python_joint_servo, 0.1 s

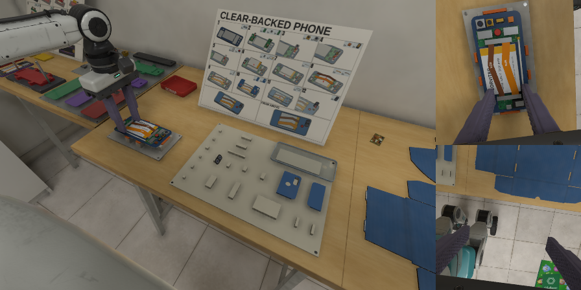R joints 170 58 -122 107 -41 115 -132, 279 -304 1199, 0 0 -100, 0 -100 0, 128. L joints 104 76 -105 90 93 -88 -76, 438 488 893, 0 0 -100, -100 -1 0, 45. Torso joints 316. Base. Head 28 46. Camera 141 38 1287, 61 33 -72, 47 -88 0
right.servo_j([2.959, 1.004, -2.136, 1.862, -0.723, 2.011, -2.297])
right.gripper.move(0.128)
left.servo_j([1.818, 1.328, -1.838, 1.568, 1.628, -1.542, -1.334])
left.gripper.move(0.045)
torso.move(0.316)
base.move(0.000, 0.000, 0.000)
head.move(0.489, 0.801)

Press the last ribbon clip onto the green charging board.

left.servo_j([1.826, 1.329, -1.831, 1.568, 1.630, -1.558, -1.334])
